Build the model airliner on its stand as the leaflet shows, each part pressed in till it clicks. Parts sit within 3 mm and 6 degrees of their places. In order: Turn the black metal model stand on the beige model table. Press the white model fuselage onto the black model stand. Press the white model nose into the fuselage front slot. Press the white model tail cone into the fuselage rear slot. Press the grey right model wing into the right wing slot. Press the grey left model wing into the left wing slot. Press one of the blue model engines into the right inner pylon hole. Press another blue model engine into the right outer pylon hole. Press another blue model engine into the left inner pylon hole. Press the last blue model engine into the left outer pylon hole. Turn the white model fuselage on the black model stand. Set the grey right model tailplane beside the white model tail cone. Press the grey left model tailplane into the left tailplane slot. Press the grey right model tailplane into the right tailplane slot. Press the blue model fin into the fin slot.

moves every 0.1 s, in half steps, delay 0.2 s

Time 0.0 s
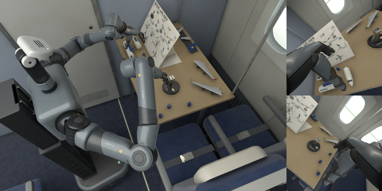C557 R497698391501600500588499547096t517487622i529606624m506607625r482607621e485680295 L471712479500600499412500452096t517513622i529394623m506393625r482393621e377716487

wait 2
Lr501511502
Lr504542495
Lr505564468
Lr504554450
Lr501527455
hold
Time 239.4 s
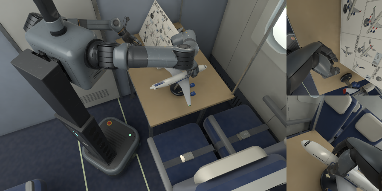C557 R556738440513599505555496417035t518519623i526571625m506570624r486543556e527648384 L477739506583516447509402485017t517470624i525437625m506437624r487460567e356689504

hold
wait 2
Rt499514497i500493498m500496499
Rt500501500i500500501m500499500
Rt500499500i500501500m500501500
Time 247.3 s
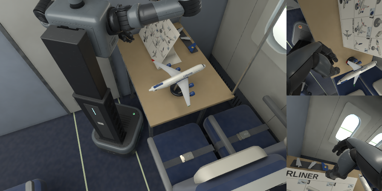C557 R534689535521595523598478503062t517507623i527586625m506586624r487540567e540625447 L467712501572516433506402484016t517470624i525437625m506437624r487460567e355715507

hold
B501500496
B499500490
R499498496 B500500482
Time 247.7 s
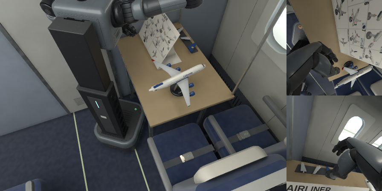C557 R536690541521595522598478503062t517507623i527586625m506586624r487540567e542625453 L468712507572515432506401484016t517470624i525437625m506437624r487460567e357715513

B501500474
R504504505 B502500468
L503500501 B502500462
R501498496 L501498496500502500500 B501500456
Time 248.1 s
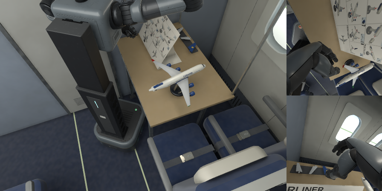C557 R541689532522595521597478497062t517507623i527586625m506586624r487540567e542625444 L472712502567516428505402483016t517470624i525437625m506437624r487460567e361715517

B501500450
B502500445
R502500499 B502500440
R503502501 B502500435
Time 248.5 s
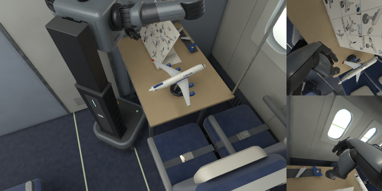C557 R551689512525595518596478482062t517507623i527586625m506586624r487540567e539625426 L478712493555516418502402483016t517470624i525437625m506437624r487460567e371715525

B502500430
L499500498 B502500426
B502500423
B503500420
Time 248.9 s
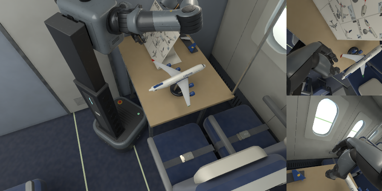C557 R561689484528595512590478463062t517507623i527586625m506586624r487540567e531625402 L485712481538515409499402483016t517470624i525437625m506437624r487460567e387715533

B503500418
R500500500 B503500416
L500500500 B503500414
B503500413
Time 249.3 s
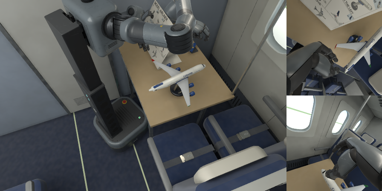C557 R564689453530595506581478445062t517507623i527586625m506586624r487540567e515625376 L490712466518516403495402483016t517470624i525437625m506437624r487460567e407715538

B502500413
B502500414
B503500415
B503500417
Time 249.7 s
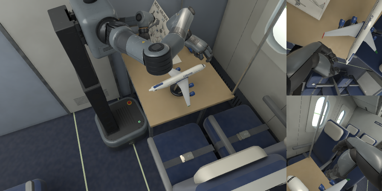C557 R559689416531595499564478426062t517507623i527586625m506586624r487540567e492625354 L490712447492516402491402485016t517470624i525437625m506437624r487460567e429715538

B503500420
B503500423
B503500426
B502500430
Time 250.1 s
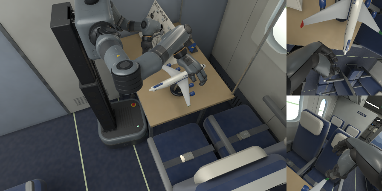C557 R544689379529595490542478412062t517507623i527586625m506586624r487540567e466625339 L486712428466516407487402488016t517470624i525437625m506437624r487460567e449715533

B502500434
B502500439
R501500502 B502500444
B502500450
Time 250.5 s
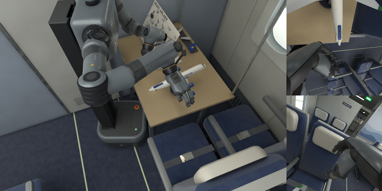C557 R529689358527595485526478406062t517507623i527586625m506586624r487540567e442625331 L480712416450516415485402491016t517470624i525437625m506437624r487460567e464715525

R501500502 L501500502 B501500457
B501500463
B501500469
R501498504 B501500475
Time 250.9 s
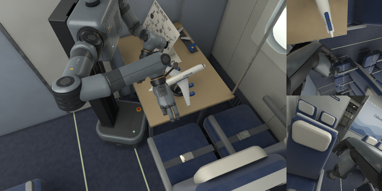C557 R513689341524595481510478403062t517507623i527586625m506586624r487540567e426625329 L474712407437516424484402493016t517470624i525437625m506437624r487460567e473715518

B501500482
L503500501 B501500490
R503500501
hold
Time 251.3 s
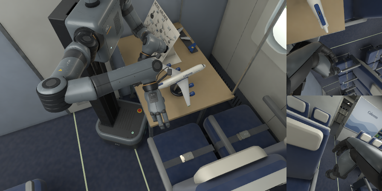C557 R506689337523595480505478403062t517507623i527586625m506586624r487540567e419625329 L471712404433516427484402494016t517470624i525437625m506437624r487460567e477715515

hold
hold
hold
hold
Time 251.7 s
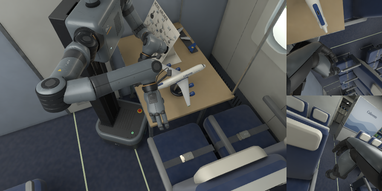C557 R506689337523595480505478403062t517507623i527586625m506586624r487540567e420625329 L471712404433516427484402494016t517470624i525437625m506437624r487460567e477715515

Le523490511
L498500501e560470523
Le581454530
Le587446528
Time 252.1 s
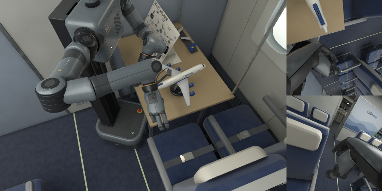C557 R506689337523595480505478403062t517507623i527586625m506586624r487540567e420625329 L471712403433516427483402494016t517470624i525437625m506437624r487460567e483713517

L501500502e583440523
L498500501500502500500e579434518
L498500501e575428513
L498502501e569426507
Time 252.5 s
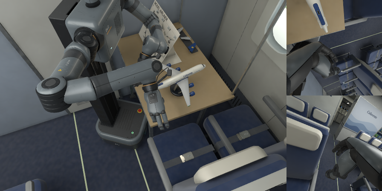C557 R507689337523595480505478403062t517507623i527586625m506586624r487540567e420625329 L471712403433516427483402494016t517470624i525437625m506437624r487460567e501700522

Le563424503
L499500503e557420494
Le552420491
L501500502e541428491
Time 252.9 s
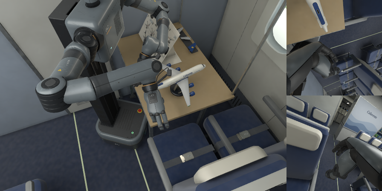C557 R507689337523595480505478403062t517507623i527586625m506586624r487540567e420625329 L471712403433516427483402494016t517470624i525437625m506437624r487460567e515683523

Le523456494
L501500502
hold
hold
